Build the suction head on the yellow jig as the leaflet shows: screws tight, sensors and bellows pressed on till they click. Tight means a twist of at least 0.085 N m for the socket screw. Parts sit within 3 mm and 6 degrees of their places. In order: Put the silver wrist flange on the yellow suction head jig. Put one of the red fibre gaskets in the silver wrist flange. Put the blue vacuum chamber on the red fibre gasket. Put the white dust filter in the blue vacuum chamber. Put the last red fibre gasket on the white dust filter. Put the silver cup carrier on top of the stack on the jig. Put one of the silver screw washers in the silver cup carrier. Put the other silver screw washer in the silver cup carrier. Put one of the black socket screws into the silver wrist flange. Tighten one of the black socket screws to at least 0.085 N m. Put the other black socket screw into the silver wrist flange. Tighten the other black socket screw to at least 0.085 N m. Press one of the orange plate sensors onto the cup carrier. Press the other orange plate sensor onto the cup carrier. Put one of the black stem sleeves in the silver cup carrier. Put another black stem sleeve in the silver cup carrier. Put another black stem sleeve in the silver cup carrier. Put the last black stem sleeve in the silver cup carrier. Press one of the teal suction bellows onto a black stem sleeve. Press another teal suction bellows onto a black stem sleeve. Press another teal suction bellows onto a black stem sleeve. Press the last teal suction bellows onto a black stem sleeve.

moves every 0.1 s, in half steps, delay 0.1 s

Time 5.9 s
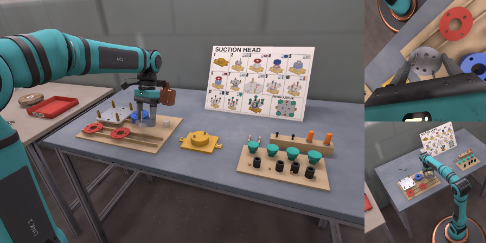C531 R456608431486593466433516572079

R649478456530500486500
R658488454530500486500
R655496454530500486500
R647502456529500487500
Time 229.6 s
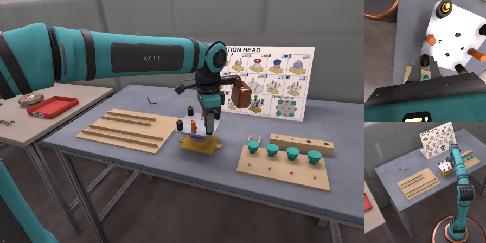C531 R514599400500600500486500599020

hold
hold
R498498499500500500531
hold
hold
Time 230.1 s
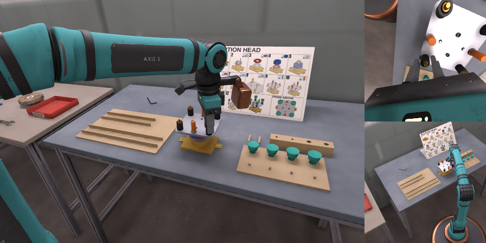C531 R514599400500600500486500599039

hold
R498488499
R501468498
R515456498
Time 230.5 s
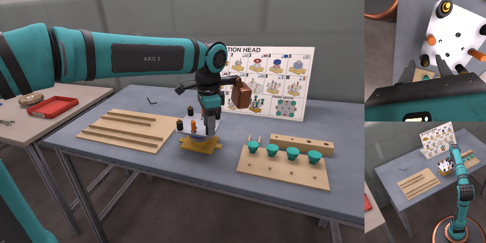C531 R514598400500600500486500599051

R537456497
R571476495
R608502492
R634526489
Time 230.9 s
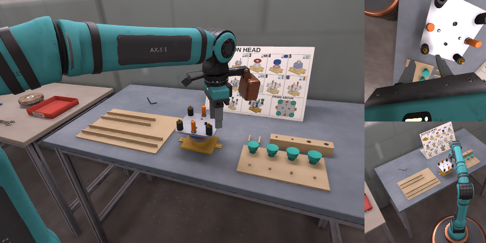C531 R522592399500600500486500599051

R646546489
R628554490
R597556492
R557552495
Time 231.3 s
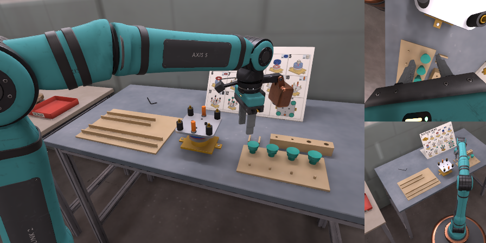C531 R545600397499600500486500599051

R525546497
R506534499
R498522499
R497510501
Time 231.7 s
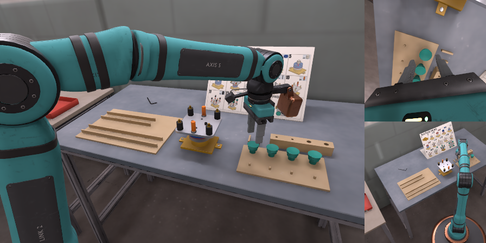C531 R550608397499600500486500599051

R497504501
hold
hold
hold
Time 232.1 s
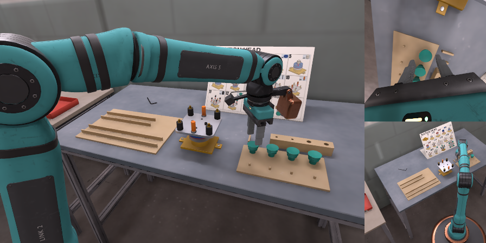C531 R550609397500600500486500599051

R498518499
R497540501
R497550501
R497542501
R497524501
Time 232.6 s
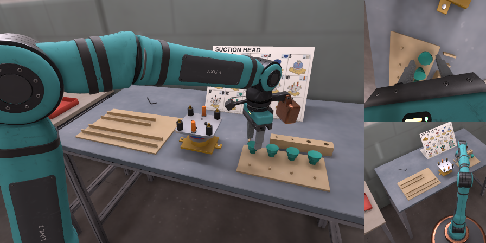C531 R550613397500600500486500599051

hold
hold
hold
R498496499500500500460
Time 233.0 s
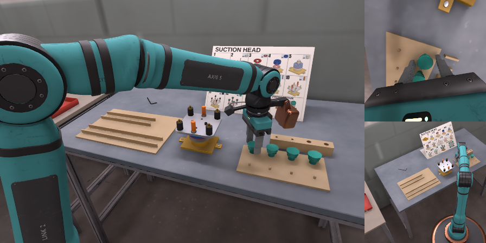C531 R550618397500600500486500599051

R498496499500500500460
R498496499500500500460
R497498498501500498490
R496494500501500498490
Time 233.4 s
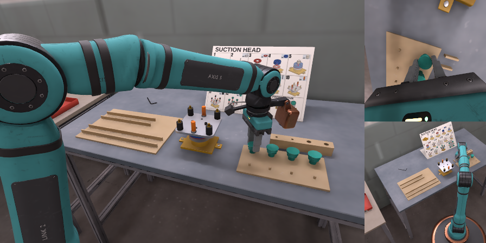C531 R550618397500600500486500599030

R497476498500500500490
R496452500500500500490
R493418503500500500490
R485400509500500500490
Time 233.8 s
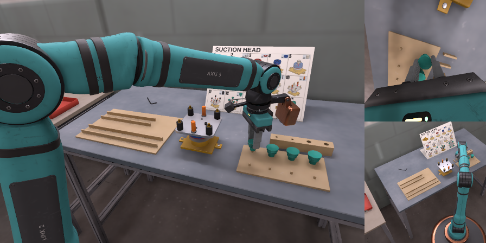C531 R550614397500600500486500599030

R467388522500500500490
R445384536500500500490
R416392556500500500490
R397402573500500500490
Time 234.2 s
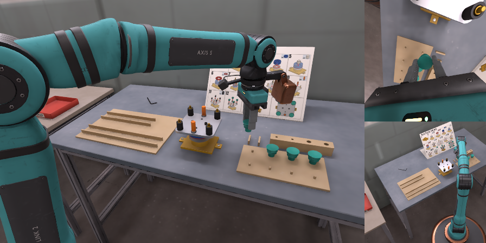C531 R544595401500600500486500599034

R379424585500500500490
R372438590
R365452593
R365462593
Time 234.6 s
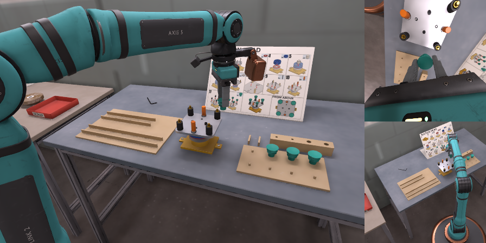C531 R527583414501600500486500599035

R374474587
R392488577
R421508555
R448526534
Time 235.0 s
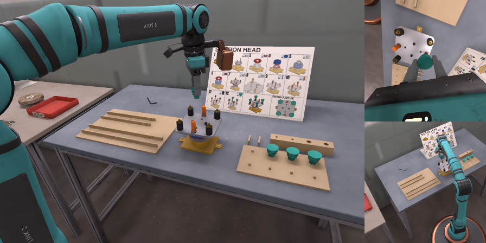C531 R504578430501600500486500599036

R473536516
R490536505
R497526501
R498518499
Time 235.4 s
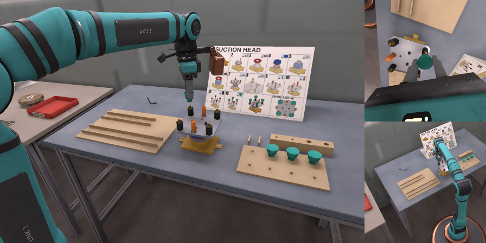C531 R500584434500600500486500599036

R498508499500500500500
hold
hold
hold
hold
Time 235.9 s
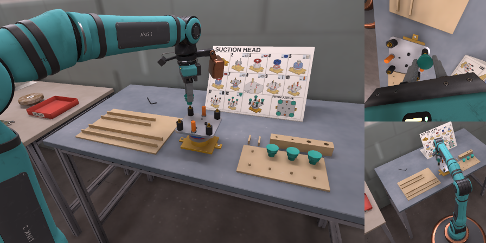C531 R500586434500600500486500599036

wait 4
R499498497
hold
hold
R501504498
R501508498
R501512498
R499512497
R498512499
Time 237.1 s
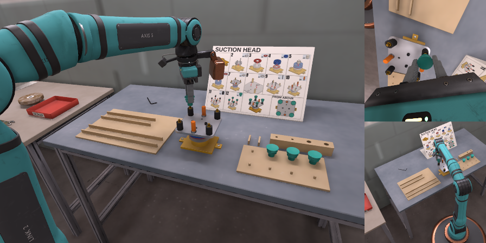C531 R500587433500600500486500599036

R498512499
R498514499
R499516497
R499514497
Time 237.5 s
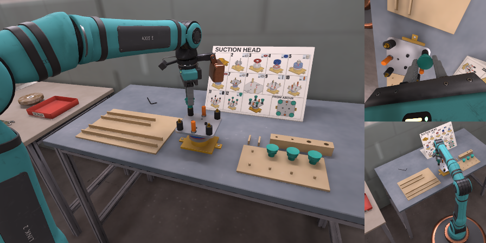C531 R500590434500600500486500599036

R499516497
R499516497
hold
hold
R499506497
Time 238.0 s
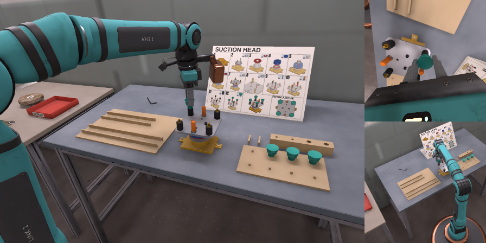C531 R500590434500600500486500599036

R499496497
hold
hold
hold
R499494497500500500516
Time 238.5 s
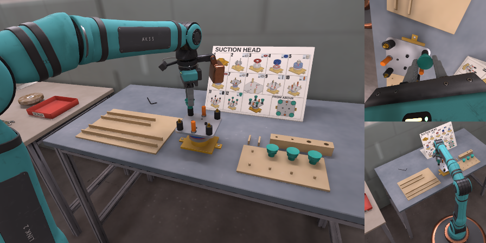C531 R500590434500600500486500599036

hold
hold
hold
R498486499
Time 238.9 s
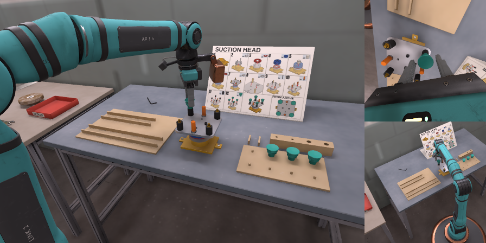C531 R500590433500600500486500599052

R498464499
R504448493
R516446486
R542460470
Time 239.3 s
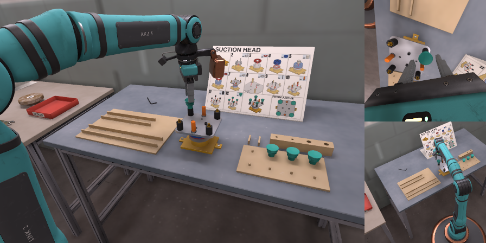C531 R500584433500600500486500599052

R573480451
R604504430
R627522416
R637538408
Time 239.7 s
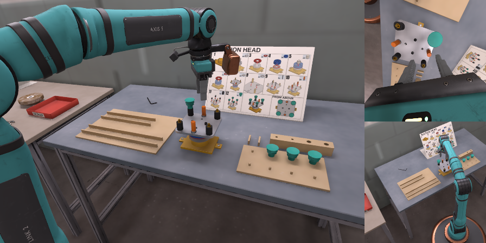C531 R513581425500600500486500599052

R640546406
R639552405
R640556406
R637558408
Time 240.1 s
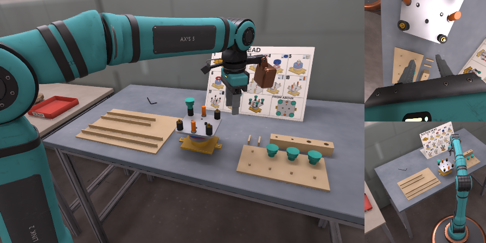C531 R534588411499600501486499599052

R633562410
R614560422
R589558440
R556552462
